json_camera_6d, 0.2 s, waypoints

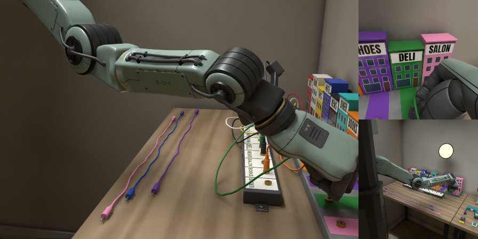R 262 110 574, 33 70 63, 76 20 -62, 0, tips 20 43 149, 22 68 151, 8 54 76, -13 51 68. Base. Camera 330, -1 -96 -28
{"arm": {"position": [0.262, 0.110, 0.574], "rotation": [0.558, -0.683, 0.472, 0.763, 0.198, -0.615], "gripper": 0.000, "thumb": [0.020, 0.043, 0.149], "index": [0.022, 0.068, 0.151], "middle": [0.008, 0.054, 0.076], "ring": [-0.013, 0.051, 0.068]}, "base": [0.000, 0.000, 0.000]}

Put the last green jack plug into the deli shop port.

{"arm": {"position": [0.261, 0.117, 0.577], "rotation": [0.548, -0.681, 0.485, 0.763, 0.170, -0.623], "gripper": 0.000, "thumb": [0.021, 0.058, 0.145], "index": [0.025, 0.052, 0.146], "middle": [0.008, 0.054, 0.077], "ring": [-0.014, 0.051, 0.068]}, "base": [0.000, 0.000, 0.000]}
